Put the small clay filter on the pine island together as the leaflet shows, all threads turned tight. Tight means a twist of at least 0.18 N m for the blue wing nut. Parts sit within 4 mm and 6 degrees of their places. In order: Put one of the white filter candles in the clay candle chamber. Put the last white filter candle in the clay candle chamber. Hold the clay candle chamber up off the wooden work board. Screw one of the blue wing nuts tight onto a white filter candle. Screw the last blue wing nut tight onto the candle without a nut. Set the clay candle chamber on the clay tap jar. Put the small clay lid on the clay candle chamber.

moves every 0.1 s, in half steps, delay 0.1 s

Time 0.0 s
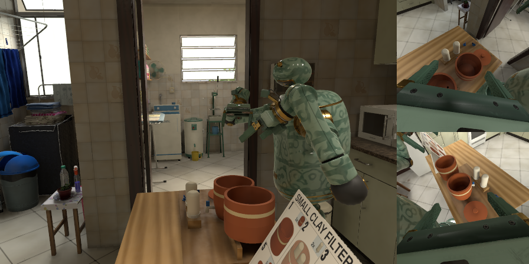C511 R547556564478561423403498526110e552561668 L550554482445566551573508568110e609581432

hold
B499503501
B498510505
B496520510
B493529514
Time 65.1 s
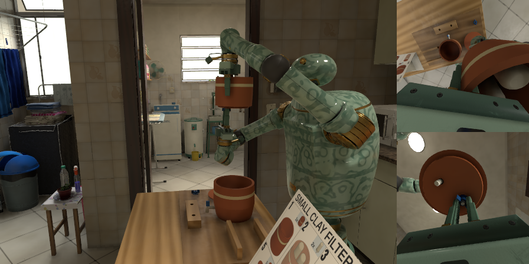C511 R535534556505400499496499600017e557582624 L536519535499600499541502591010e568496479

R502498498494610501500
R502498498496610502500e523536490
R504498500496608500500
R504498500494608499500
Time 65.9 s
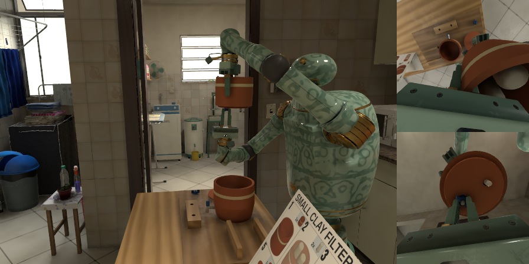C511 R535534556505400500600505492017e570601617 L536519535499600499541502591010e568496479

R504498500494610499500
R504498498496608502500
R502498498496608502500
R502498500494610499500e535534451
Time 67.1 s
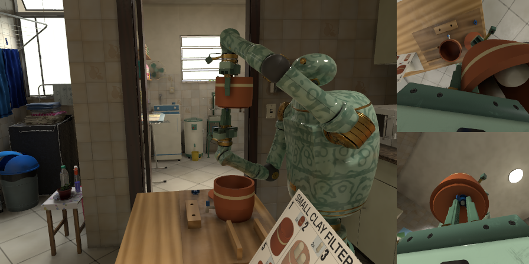C511 R535535556505400500417496444017e593620583 L536519535498600499541502591010e568496479

R502512500
hold
hold
hold
R502504500502474500500
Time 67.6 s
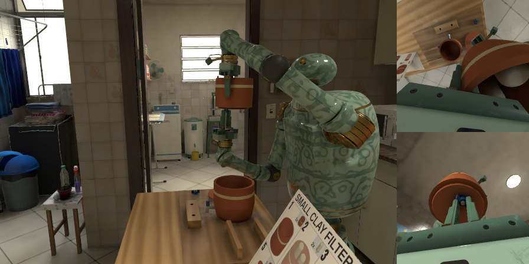C511 R535536556505400500415496448017e594620581 L536520535499600497541503591010e568496479

R502502500504430500500
R502502500504400498500
R504504500506390499500
R504504498506390501500
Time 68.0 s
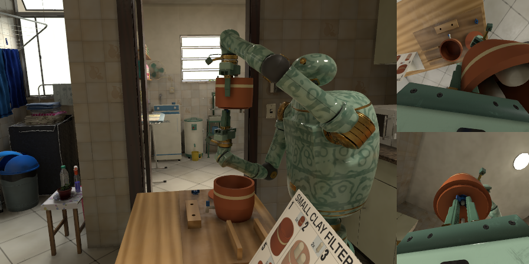C511 R535536556505400500445497417017e591619588 L536520535499600497541503591010e568495479

R502502498506390501500
R502502498506390499500
R502504500508388499500
R504504500506404501500
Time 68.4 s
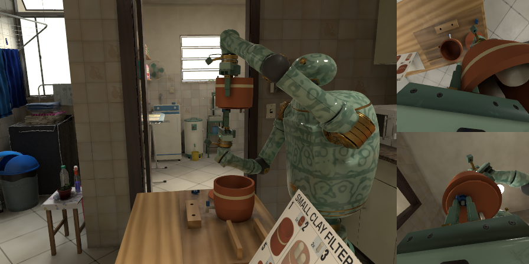C511 R535536556505400501523500403017e584615600 L536520535499600497542503591010e568495479

R502504498506434501500
R502504498504454500500
R502502498504462500500
R504502498504462500500
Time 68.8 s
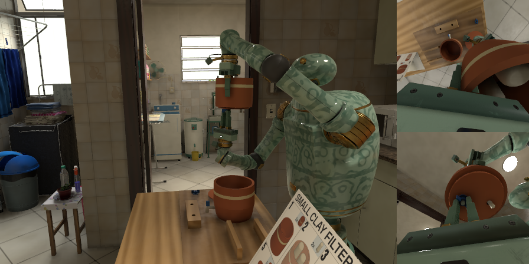C511 R535536556505400501569503428017e579611608 L536520535499600497542503591010e568496479

R504504500504462500500
R502504498504462500500
R502504498504462500500
R502502498504460500500
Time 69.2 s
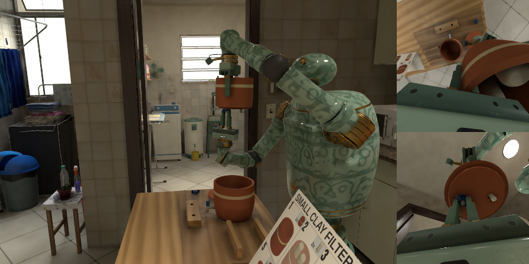C511 R535536556505400501586504449017e577609611 L536520535499600497542503591010e568496479

R502504500504460500500
R502504500502462500500
R502504498502462500500
R504502498504446500500
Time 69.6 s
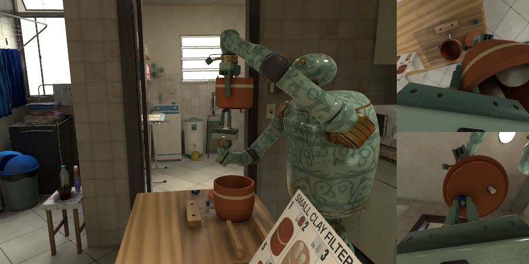C511 R535536556505400501597505474017e574606613 L536520535499600497542503591010e568496479

R504502500506416499500
R502504500506396499500
R500504500506390501500
R500504500506390501500
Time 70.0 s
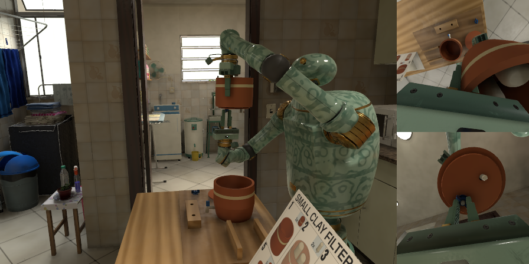C511 R535536556505400501595505530017e569600618 L536520535499600497542503591010e568496479

R502504500508390499500
R502504500508390499500
R502504500508390499500
R502504498508390499500
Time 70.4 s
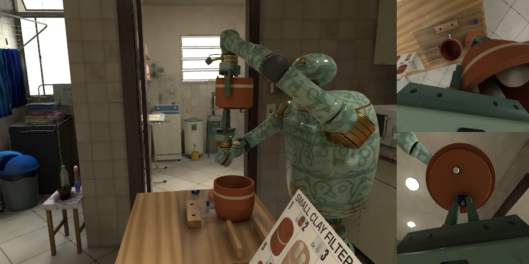C511 R535536556505400501543503590017e563591621 L536520535499600497542503591010e568496479

R502504500506390499500
R500504500506390501500
R500504500506390501500
R502504500508392499500
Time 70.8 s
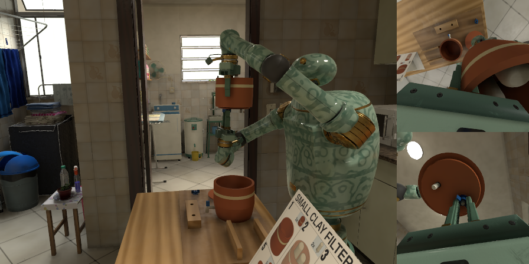C511 R535536556505400501463499593017e558583623 L536520535499600497542503591010e568496479

R502504500508390499500
R502502500508390501500
R500504500508390501500
R500504500508390501500
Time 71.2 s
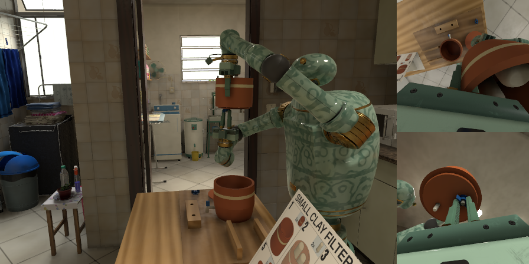C511 R535536556505400501407496536017e553575623 L536520535499600497542503591010e568495479

R502504500508390499500
R502504500506416499500
R502504500504460498500
R500504500
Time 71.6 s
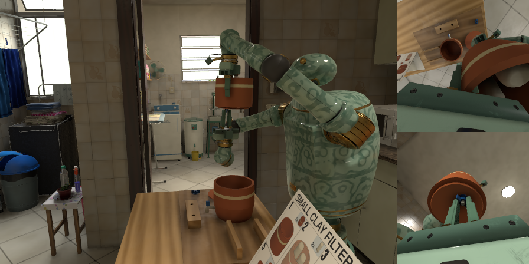C511 R535536556505400501407495463017e550567622 L536520535499600497542503591010e568495479

R500504500
hold
R504496500500498500500
R502490500
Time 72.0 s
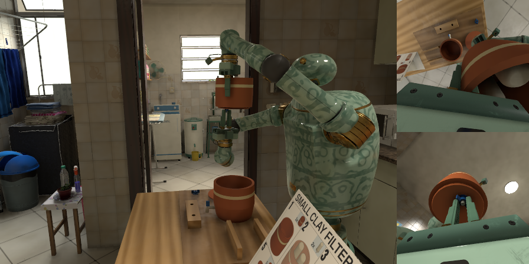C511 R535536556505400500409495459017e549566622 L536520535499600497542503591010e568495479

R500490500500514500500
R500494500498558500500
R502496500496598500500
R502498500494612499500
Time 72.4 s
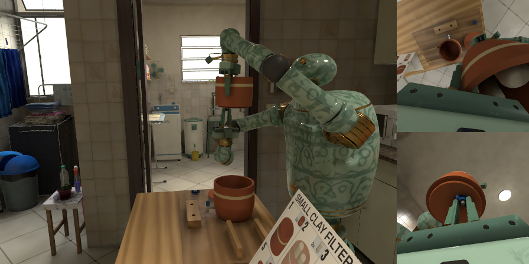C511 R535535556505400500401495487017e550567622 L536519535499600499541501591010e568496479

R502498500494614499500
R504498500496614500500
R504496500496614502500e520536504
R502496500494614501500
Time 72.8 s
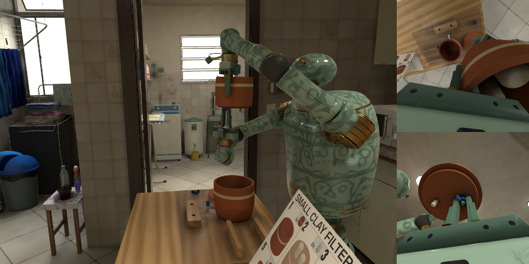C511 R535535556504400500427496568017e555577624 L536519535499600499541501591010e568496479

R502498498494614501500
R504498498494614501500
R504498500494614501500
R502498500494614499500e525538490
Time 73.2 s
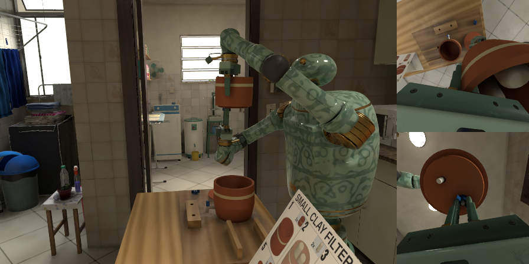C511 R535534556505400500506500600017e560587623 L536519535499600499541501591010e568496479

R502498500496614500500
R504496498496614502500
R504496498494614501500
R502498500494614501500
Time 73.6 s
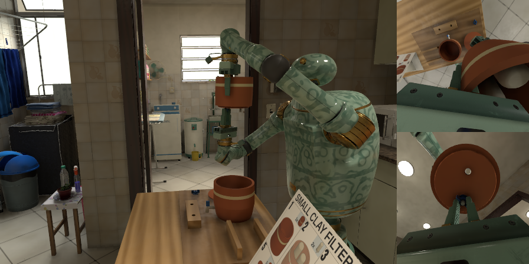C511 R535534556505400500580504559017e566596620 L536519535498600499541501591010e568496479

R502498500494614499500
R504498498494614499500e533540469
R504498498494614501500
R502496500496614502500
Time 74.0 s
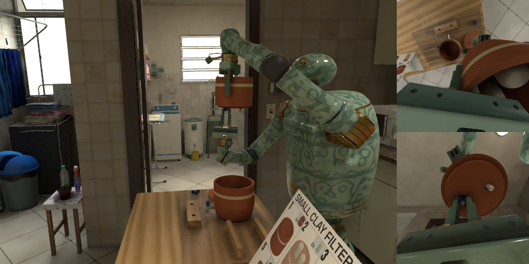C511 R535534556505400500597505476017e574606613 L536519535499600499541501591010e568496479

R502496500496614500500
R504498498494614499500
R504498498494614501500
R502498498494612501500
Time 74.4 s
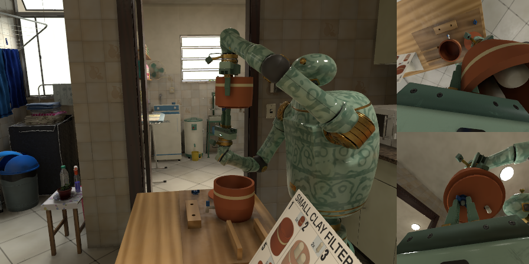C511 R535534556505400500543502410017e583614603 L536519535499600499541501591010e568496479

R502498500494612501500e532520439
R504498500494614501500
R504496498496614500500
R502496498494612499500
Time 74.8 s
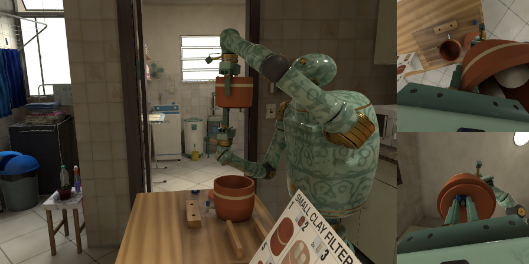C511 R535534556505400500458498409017e590619589 L536519535499600499541502591010e568496479

R502500498496600502500
R502508498498556502500
R502512500
R502510502
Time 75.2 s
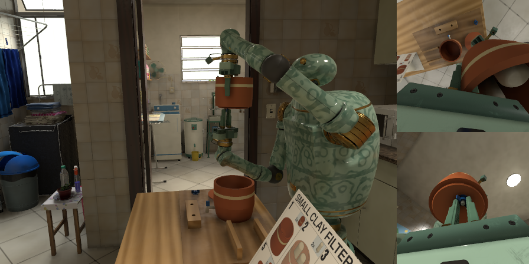C511 R535535556505400500415496447017e596620576 L536520535498600498541503591010e568496479

hold
hold
R502494498
R504486500
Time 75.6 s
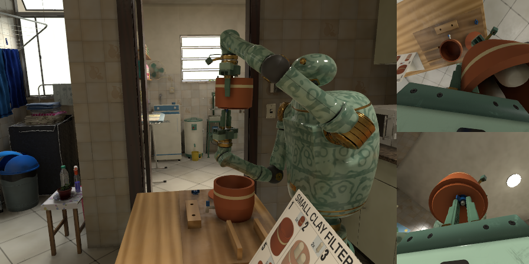C511 R535536556505400500415496447017e596620576 L536520535498600497541503591010e568496479

R504488500
R504496498500500500500
R502504498
R502510500
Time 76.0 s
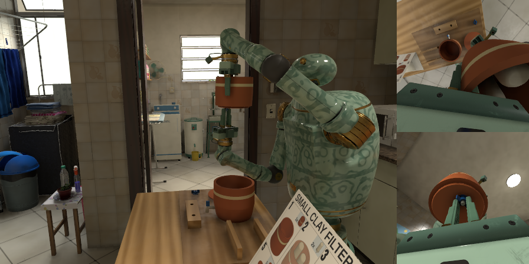C511 R535534556505400500415496447017e595620576 L536519535499600499541502591010e568496479

R502510500
hold
hold
hold
R502494500
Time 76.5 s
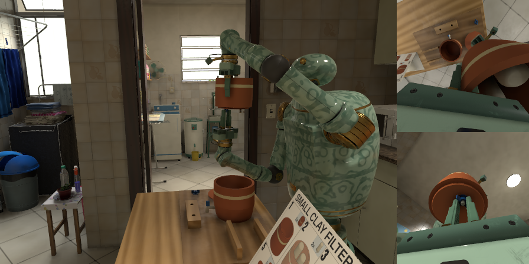C511 R535535556505400500415496447017e596620576 L536520535498600498541503591010e568496479

R504486500
R504488500
hold
R502504500
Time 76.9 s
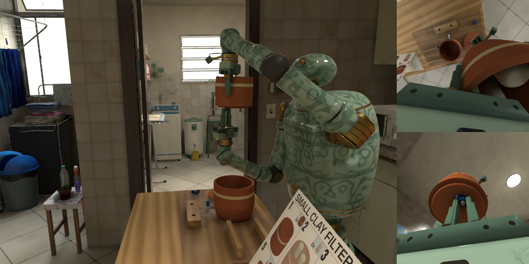C511 R535534556505400499415496447017e595620576 L536519535498600499541501591010e568496479

R502512500
R502510500
hold
R502502500500502500500
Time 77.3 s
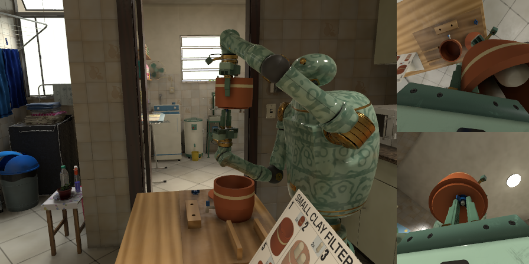C511 R535535556505400500415496447017e596620576 L536520535498600498541503591010e568496479

hold
R502502500500500500500
hold
R502496500
R504490500e495498506
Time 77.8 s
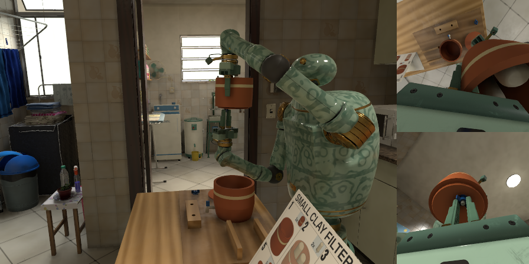C511 R535535556505400500415496448017e596620576 L536520535498600498541503591010e568496479

R504498500
R502510498
R502510500
R502506500
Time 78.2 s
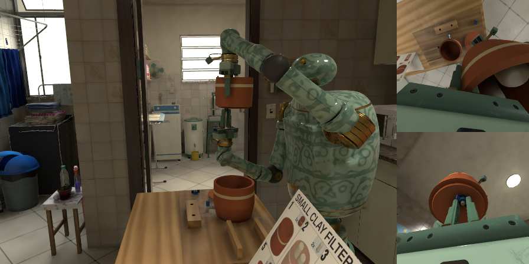C511 R535535556505400500415496448017e596620577 L536520535498600498541503591010e568496479

hold
hold
R502494500
R502488500
R502496500
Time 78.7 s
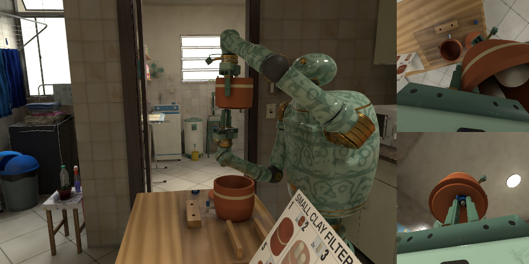C511 R535535556505400500415496448017e596620577 L536520535499600498541503591010e568496479

R502508500
R502510500
hold
hold
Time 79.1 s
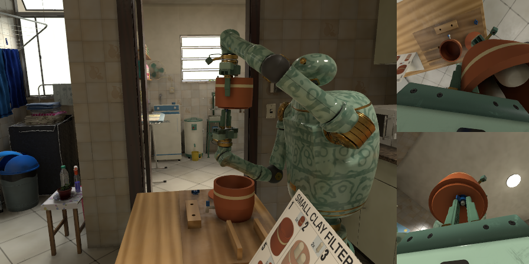C511 R535535556505400500415496448017e596620577 L536520535498600498541503591010e568496479

hold
R504494500
R504490500
R502498500
R502508500
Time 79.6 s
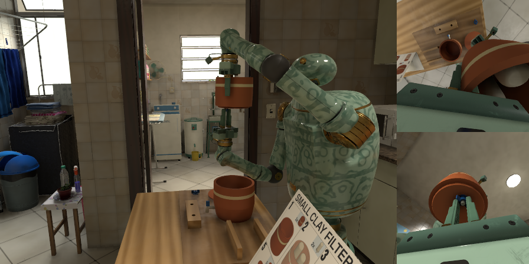C511 R535534556505400500415496448017e595620577 L536519535499600499541502591010e568495479

R502510500
hold
hold
hold
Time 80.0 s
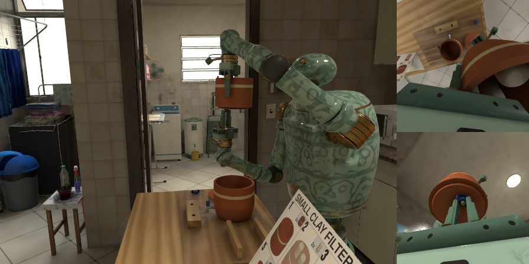C511 R535535556505400500415496448017e596620577 L536520535499600498541503591010e568496479

R502494500
R502488500
R504496500
R504508498
R502510500
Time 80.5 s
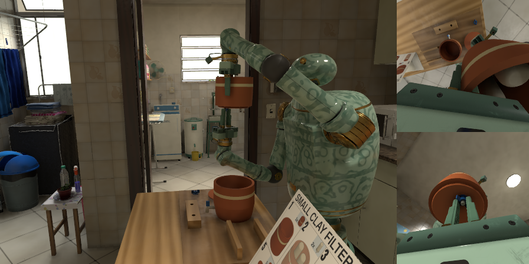C511 R535534556505400499415496448017e595620577 L536519535499600499541502591010e568495479

R502504500
hold
hold
R502502500500498500500
R502502500502468500500
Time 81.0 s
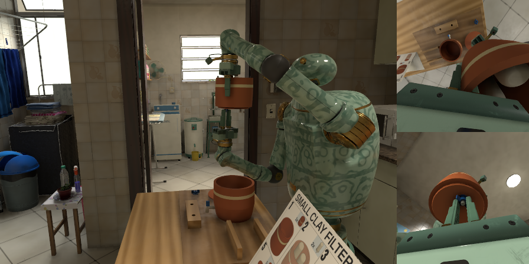C511 R535535556505400500415496448017e596620577 L536520535499600498541503591010e568496479

R504504500504426500500
R504504500504402498500
R502502500504396498500
R502500498506394501500
